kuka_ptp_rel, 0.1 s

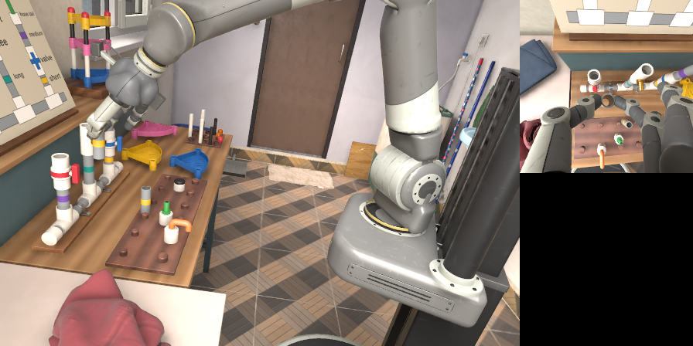R joints -41 16 -23 103 -5 33 83, 684 214 254, 56 12 -82, 27 -96 4, 17, tips 0 -19 175, 30 95 176, 0 21 177, -30 95 176. Torso joints 646. Base. Camera 122 792 544, 29 -86 -42, -91 -38 15

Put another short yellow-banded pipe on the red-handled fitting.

PTP_REL {A1 -0.68, A2 0.42, A3 -0.06, A4 -1.37, A5 -0.81, A6 1.04, A7 0.63}
GRIP(2.5)
